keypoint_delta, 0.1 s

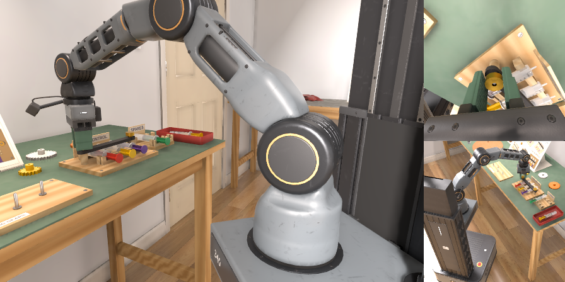R -330 192 729, 0 100 0, -55 0 83, 25. Base. Camera 259, 0 24 97, 100 -1 0

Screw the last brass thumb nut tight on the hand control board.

R500500501487500503513500496 B500500500
